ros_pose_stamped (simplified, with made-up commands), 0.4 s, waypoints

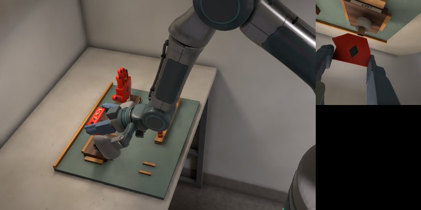R 741 37 145, 86 11 -50, -13 99 0, 81. Camera 213 618 902, 35 -66 -66, -90 -44 -3
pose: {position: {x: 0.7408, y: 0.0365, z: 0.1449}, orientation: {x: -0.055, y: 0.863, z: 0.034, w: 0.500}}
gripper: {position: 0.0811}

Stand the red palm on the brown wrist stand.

pose: {position: {x: 0.7415, y: 0.0364, z: 0.1418}, orientation: {x: -0.053, y: 0.869, z: 0.037, w: 0.491}}
gripper: {position: 0.0630}
